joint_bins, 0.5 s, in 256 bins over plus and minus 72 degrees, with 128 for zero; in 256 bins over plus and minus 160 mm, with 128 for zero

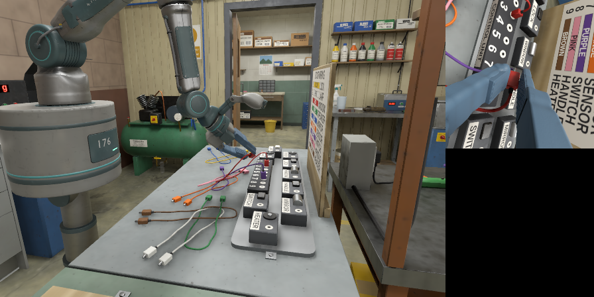R joints 4 55 116 133 45 -54, 632 88 1009, 60 48 -64, 73 -2 68, 15. Torso joints 411. Base. Camera 735 -749 1237, -22 94 -25, 97 22 -2

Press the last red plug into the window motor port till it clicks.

122 123 113 100 105 73 0 128 128 128 128
